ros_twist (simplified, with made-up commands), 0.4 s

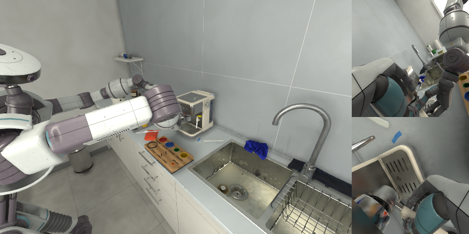R 903 51 132, 80 60 10, 16 -5 -99, 16, tips 23 41 152, 33 79 155, 9 77 154. L 827 143 265, 20 -46 -86, -33 80 -50, 36, tips 21 -29 153, 34 -86 154, 9 -86 155. Base. Camera 217 -811 696, 55 71 -45, 77 -63 -5

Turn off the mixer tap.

right_twist: {linear: {x: 0.000, y: 0.000, z: 0.000}, angular: {x: 0.00, y: 0.00, z: 0.00}}
right_gripper: {position: 0.001}
right_thumb: {thumb_x: 0.000, thumb_y: 0.000, thumb_z: 0.000}
right_index: {index_x: 0.000, index_y: 0.000, index_z: 0.000}
right_middle: {middle_x: 0.000, middle_y: 0.000, middle_z: 0.000}
left_twist: {linear: {x: 0.001, y: 0.000, z: -0.001}, angular: {x: 0.00, y: 0.00, z: 0.00}}
left_gripper: {position: 0.036}
left_thumb: {thumb_x: 0.000, thumb_y: 0.000, thumb_z: 0.000}
left_index: {index_x: 0.000, index_y: 0.000, index_z: 0.000}
left_middle: {middle_x: 0.000, middle_y: 0.000, middle_z: 0.000}
cmd_vel: {linear: {x: 0.000, y: 0.000}, angular: {z: 0.000}}
